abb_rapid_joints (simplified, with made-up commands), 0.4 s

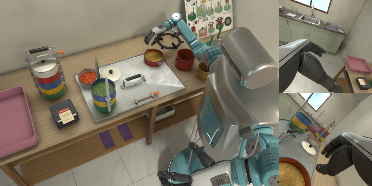R joints -8 46 71 72 100 -91 -72, 307 -646 140, 50 17 -85, 79 31 52, 30, tips 15 24 124, 21 69 125, 4 70 125. L joints 31 112 23 112 113 -62 92, 435 317 546, 44 -72 -54, -82 -57 10, 96, tips 15 12 123, 21 -106 124, 4 -106 125. Torso joints 273. Base. Camera 596 560 1137, -12 -62 -77, -99 15 4
T_ROB_R: MoveAbsJ [-8.5,45.7,71.4,72.1,99.8,-91.5,-71.6], v10, fine, tool0;
T_ROB_R: g_MoveTo 30.4;
T_ROB_R: Set_thumb [15.3,24.1,124.1];
T_ROB_R: Set_index [20.8,69.3,125.2];
T_ROB_R: Set_middle [4.4,69.8,125.5];
T_ROB_L: MoveAbsJ [30.7,111.7,22.8,112.3,113.3,-61.5,92.0], v10, fine, tool0;
T_ROB_L: g_MoveTo 96.0;
T_ROB_L: Set_thumb [15.1,11.9,123.1];
T_ROB_L: Set_index [21.2,-105.6,124.3];
T_ROB_L: Set_middle [4.1,-106.2,125.3];
Set_torso [272.6];
Set_base [0.0,0.0,0.0];

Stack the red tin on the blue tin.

T_ROB_R: MoveAbsJ [-14.0,44.9,77.5,59.8,100.8,-100.5,-85.5], v300, fine, tool0;
T_ROB_R: g_MoveTo 30.3;
T_ROB_R: Set_thumb [15.4,24.1,124.0];
T_ROB_R: Set_index [20.7,69.2,125.2];
T_ROB_R: Set_middle [4.4,69.7,125.5];
T_ROB_L: MoveAbsJ [30.6,111.7,22.8,112.3,113.2,-61.5,92.0], v10, fine, tool0;
Set_base [-0.1,0.0,0.0];
